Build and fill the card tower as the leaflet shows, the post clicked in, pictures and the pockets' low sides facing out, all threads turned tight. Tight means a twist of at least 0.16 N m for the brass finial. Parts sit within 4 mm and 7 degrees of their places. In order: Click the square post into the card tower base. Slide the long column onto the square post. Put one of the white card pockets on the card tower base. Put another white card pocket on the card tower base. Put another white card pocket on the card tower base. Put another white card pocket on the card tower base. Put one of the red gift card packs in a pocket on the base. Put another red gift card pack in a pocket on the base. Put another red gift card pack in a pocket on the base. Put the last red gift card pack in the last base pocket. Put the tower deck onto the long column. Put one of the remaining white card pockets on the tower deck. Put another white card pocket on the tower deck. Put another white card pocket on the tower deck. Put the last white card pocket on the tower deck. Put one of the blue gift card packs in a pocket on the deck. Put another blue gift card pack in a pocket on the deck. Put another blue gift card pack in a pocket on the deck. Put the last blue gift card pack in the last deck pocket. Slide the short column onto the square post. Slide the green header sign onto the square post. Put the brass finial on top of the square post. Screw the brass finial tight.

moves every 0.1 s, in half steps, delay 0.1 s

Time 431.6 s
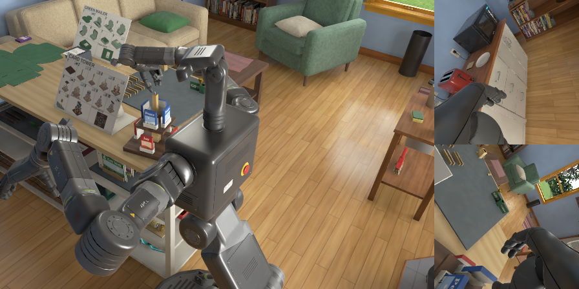C536 R447721653535593489537497593047t515516625i524578626m507578626r490541566l479539560e498669616 L392688446500600500600500495096t515512623i521394624m504394625r487393622l472396602e458653378

B498494501
B496488503
B494482504
B491476505
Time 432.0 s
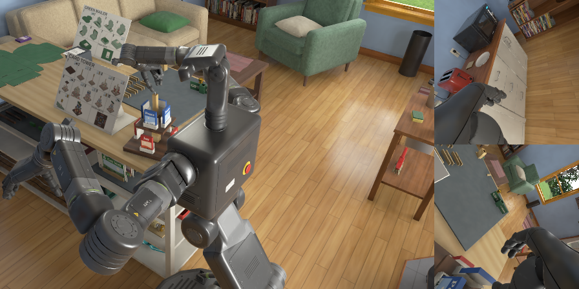C536 R449720654535593489536497593047t515516625i524578626m507578626r490541566l479539560e499669617 L394688447500600500600500495096t515512623i521394624m504394625r487393622l472396602e461653379

B490470507
B488465508
B486459509
B484454510
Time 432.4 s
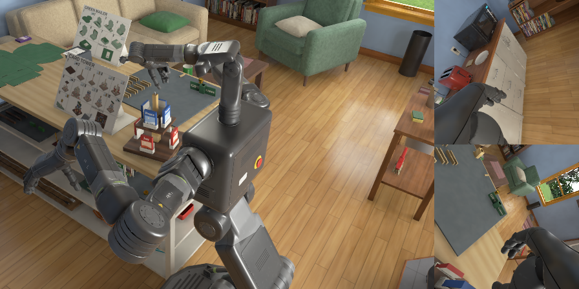C536 R456721661535593490535497594047t515516625i524578626m507578626r490541566l479539560e507669625 L406688453500600500600500497096t515512623i521394624m504394625r487393622l472396602e472653386

B483450512
B481445513
B480442513
B479438514
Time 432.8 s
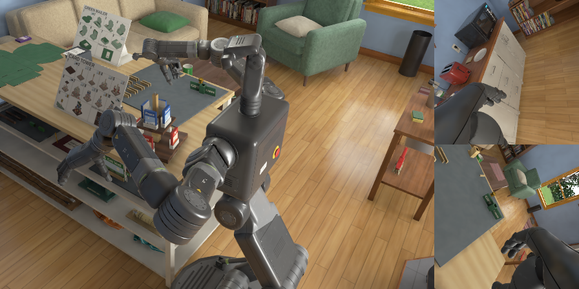C536 R469721673535593491531497595047t515516625i524578626m507578626r490541566l479539560e520669638 L426688463500600500600500501096t515512623i521394624m504394625r487393622l472396602e493653398

B478435514
B477432515
B476429515
B476430516
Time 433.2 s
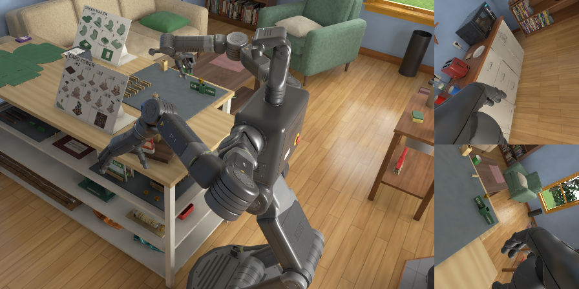C536 R483721688536593492528497596047t515516625i524578626m507578626r490541566l479539560e536669656 L447688476500600500600500504096t515512623i521394624m504394625r487393622l472396602e520653415

B476428516
B476428517
B476427516
B475427516
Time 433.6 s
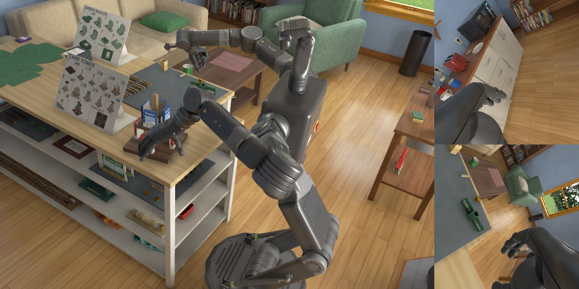C536 R500721708536593494523497597047t515516625i524578626m507578626r490541566l479539560e553669676 L476688495500600500600500510096t515512623i521394624m504394625r487393622l472396602e548653435

B476427516
B476430516
B477431515
B478434515
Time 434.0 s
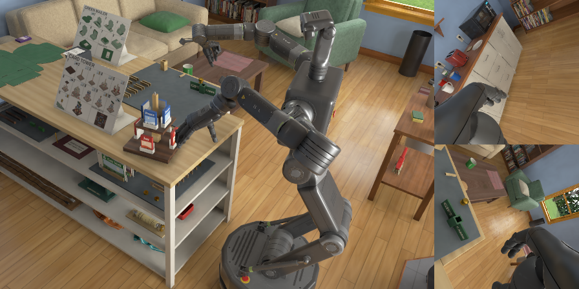C536 R515720727536593496518497598047t515516625i524578626m507578626r490541566l479539560e570669698 L501688513500600500599500514096t515512623i521394624m504394625r487393622l472396602e576653457

B479438514
B479441514
B481445513
B483448512
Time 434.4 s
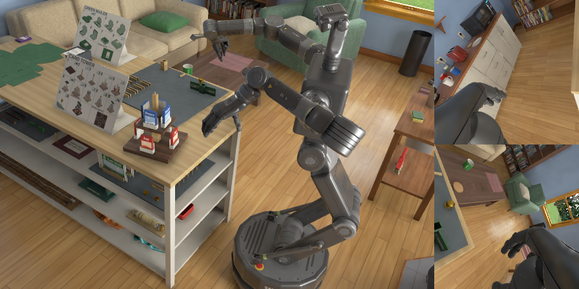C536 R527721744536593497514497599047t515516625i524578626m507578626r490541566l479539560e583669718 L522688530500600500598500518096t515512623i521394624m504394625r487393622l472396602e599653477

B484453510
B485458509
B487464508
B489469507
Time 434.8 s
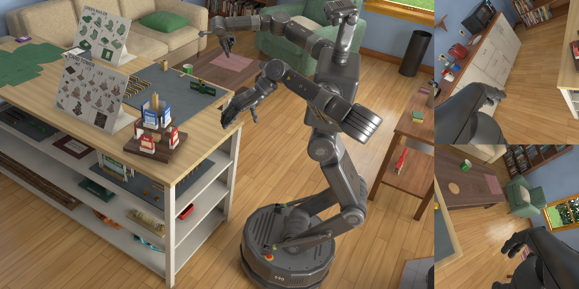C536 R536721757536593498511498599047t515516625i524578626m507578626r490541566l479539560e593669733 L536688543500600500598500521096t515512623i521394624m504394625r487393622l472396602e616653492

B491474506
B493480505
B496486503
B498493501
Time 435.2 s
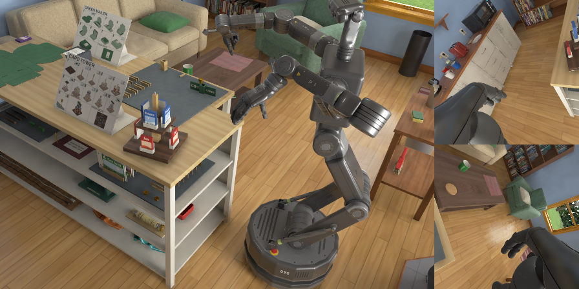C536 R540721764536593499510498600047t515516625i524578626m507578626r490541566l479539560e598669742 L544688549500600500597500523096t515512623i521394624m504394625r487393622l472396602e626653502

B499496501
B501494503
B502487507
B504478511
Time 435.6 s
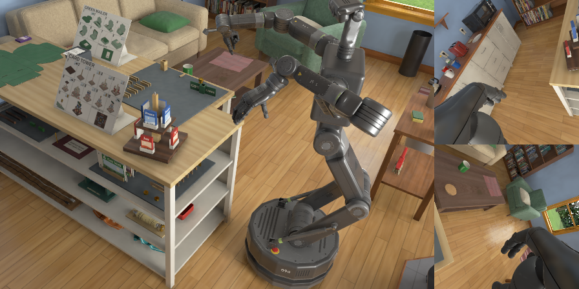C536 R540720764536593499509497600047t515516625i524578626m507578626r490541566l479539560e599669744 L545688550500600500597500523096t515512623i521394624m504394625r487393622l472396602e628653504

B505470515
B507463518
B508457521
B509452524
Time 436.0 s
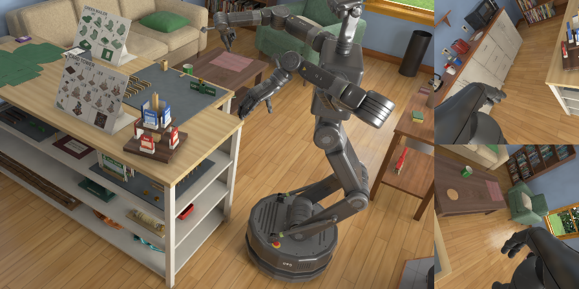C536 R535721773536593501505497600047t515516625i524578626m507578626r490541566l479539560e596669753 L551688560500600500596500528096t515512623i521394624m504394625r487393622l472396602e634653515

B510447527
B511441530
B512437532
B513434534
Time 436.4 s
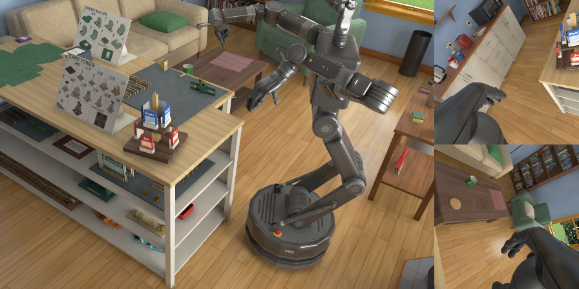C536 R527720787536593504496497600047t515516625i524578626m507578626r490541566l479539560e589669771 L559688575500600500594500535096t515512623i521394624m504394625r487393622l472396602e646653537

B513432534
B513429535
B513430535
B514431535
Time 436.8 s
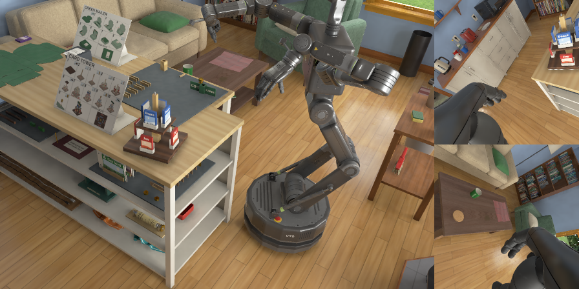C536 R514721804536593507486497599047t515516625i524578626m507578626r490541566l479539560e578669794 L568688597500600500590500544096t515512623i521394624m504394625r487393622l472396602e658653566

B514431535
B513434534
B512436533
B511441530
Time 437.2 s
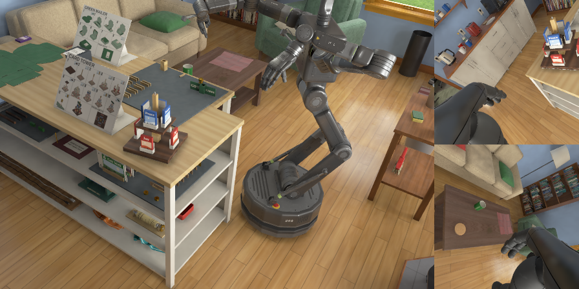C536 R500721819535593511477497597047t515516625i524578626m507578626r490541566l479539560e564669816 L574688618500600500585500553096t515512623i521394624m504394625r487393622l472396602e667653597

B511445527
B510450525
B508455523
B506462520
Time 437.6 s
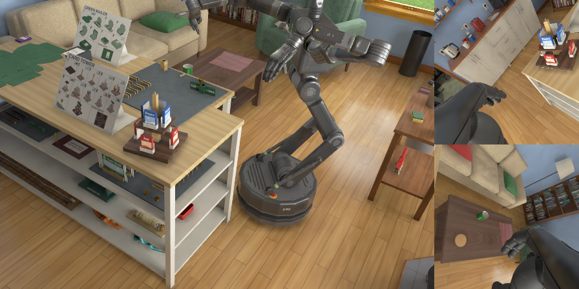C536 R488721830534593514469497595047t515516625i524578626m507578626r490541566l479539560e552669832 L578688636500600500580500560096t515512623i521394624m504394625r487393622l472396602e672653623

B505469516
R502500496500500500500 B504476512
B503483508
B502491504
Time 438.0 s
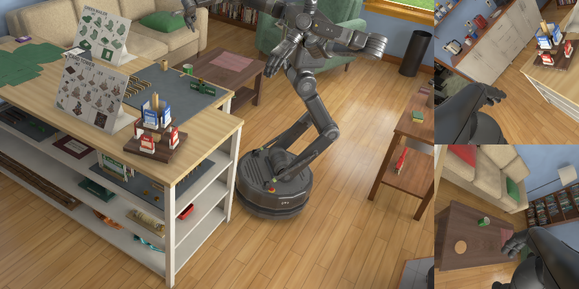C536 R481721836533593515465498594047t515516625i524578626m507578626r490541566l479539560e544669841 L579688645500600500578500563096t515512623i521394624m504394625r487393622l472396602e674653638

hold
hold
hold
hold
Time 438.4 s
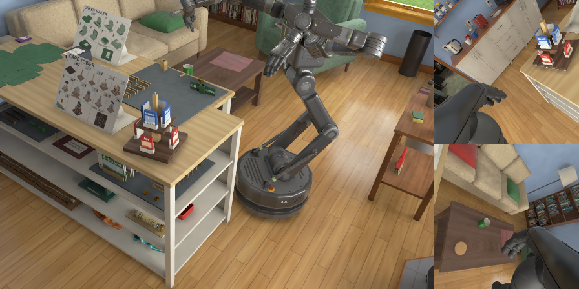C536 R481721836533593515465498593047t515516625i524578626m507578626r490541566l479539560e543669843 L579688646500600500577500563096t515512623i521394624m504394625r487393622l472396602e674653641

hold
R493512490498496504500
R484524477497492507500
R472540461494484513500
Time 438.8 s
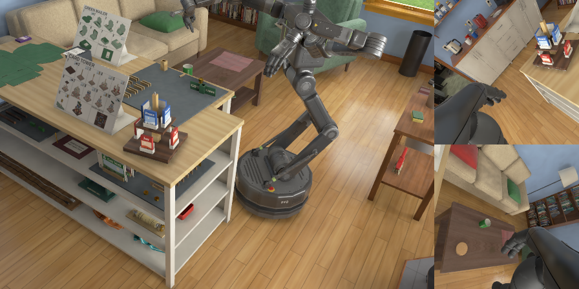C536 R480722835532594515463498593047t515516625i524578626m507578626r490541566l479539560e542669843 L579688646500600500577500563096t515512623i521394624m504394625r487393622l472396602e674653640

R462552454492480516500
R454566452488476521500
R446574455486474522500
R443576467483472523500
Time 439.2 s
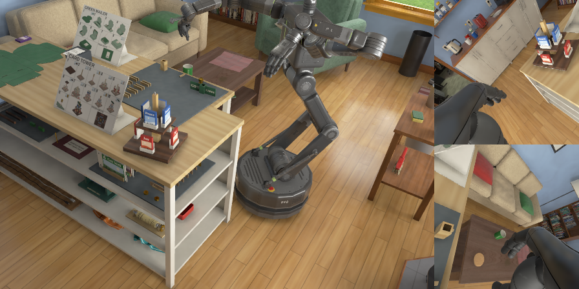C536 R471733826519597513451498587047t515516625i524578626m507578626r490541566l479539560e541674840 L579688646500600500577500563096t515512623i521394624m504394625r487393622l472396602e674653640

R439578479483470523500e498532504
R438576496483472523500e503538512
R436576506481472522500e503542512
R435578523479472521500
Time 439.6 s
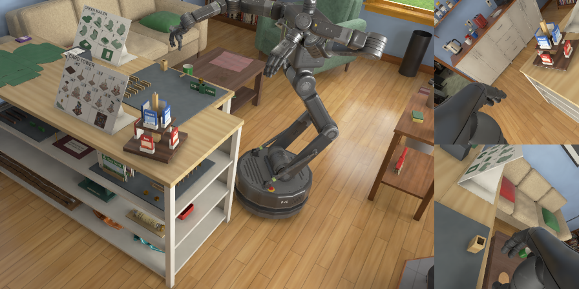C536 R459747821503600504435499576047t515516625i524578626m507578626r490541566l479539560e540681840 L579688646500600500577500563096t515512623i521394624m504394625r487393622l472396602e674653640

R434576534477470520500
R438572544479474517500
R445562547483478514500
R457546540488484512500
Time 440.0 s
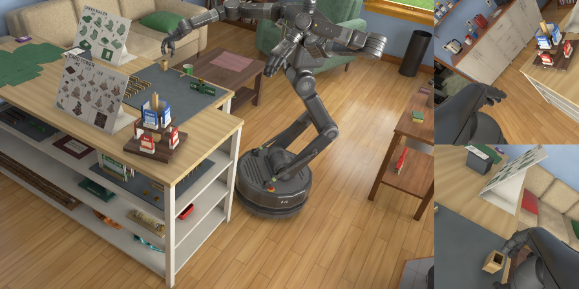C536 R446762827492599489422501563047t515516625i524578626m507578626r490541566l479539560e541692842 L579688646500600500577500563096t515512623i521394624m504394625r487393622l472396602e674653640

R470532532491488509500
R484516517495494506500
hold
R498502504
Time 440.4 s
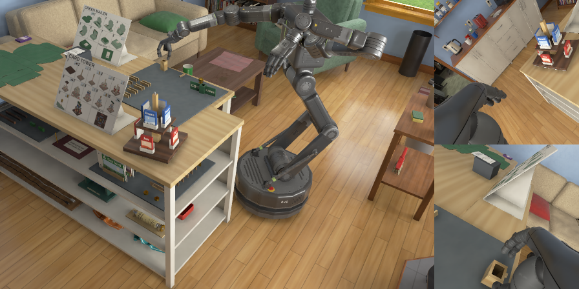C536 R441767831488598483418500557047t515516625i524578626m507578626r490541566l479539560e542699839 L579688646500600500577500563096t515512623i521394624m504394625r487393622l472396602e674653640

hold
hold
R500510500
R500522500
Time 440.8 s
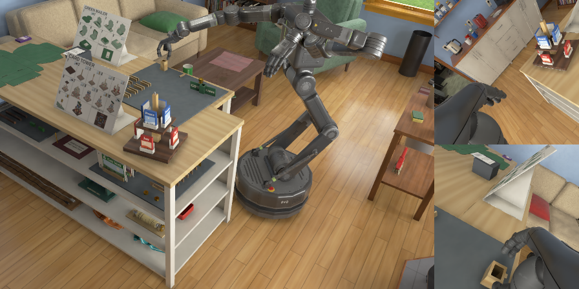C536 R440767832488598483418500557047t515516625i524578626m507578626r490541566l479539560e542699839 L579688646500600500577500563096t515512623i521394624m504394625r487393622l472396602e674653641

R502532501
R502536501
R500534500
R500526500
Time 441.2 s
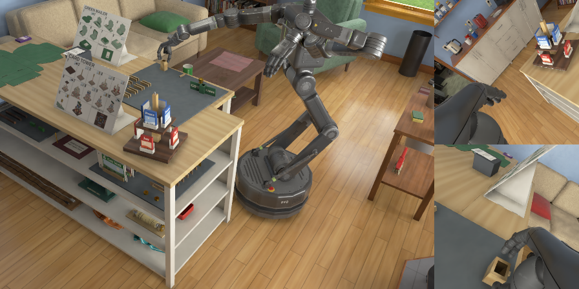C536 R441773832488598483418500557047t515516625i524578626m507578626r490541566l479539560e542703836 L579688646500600500577500563096t515512623i521394624m504394625r487393622l472396602e674653640

R500516500
hold
hold
Rt500503500i500495500m500497500
Rt500506500i500493500m500494500
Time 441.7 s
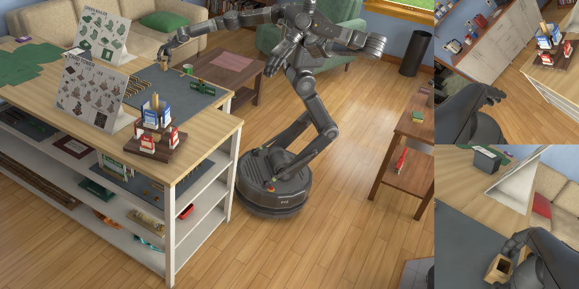C536 R441775832488598483418500557047t515516625i524578626m507578626r490541566l479539560e542705833 L579688646500600500577500563096t515512623i521394624m504394625r487393622l472396602e674653640

Ri500493500
Rt500505500i500493500m500494500
Rt500505500i500493500m500494500
Rt500505500i500492500m500494500
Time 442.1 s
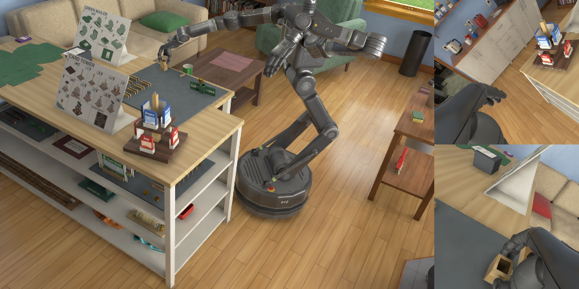C536 R441775832488598483418500557034t515522625i524569626m507572626r490541566l479539560e542705833 L579688646500600500577500563096t515512623i521394624m504394625r487393622l472396602e674653640

Rt500500499i500497499m500494499
Rt500503499i499496499m500499499
Rt501509498i499494498m500498499l500501499
Rt501515497i499493498m499497498r500500497l501500497
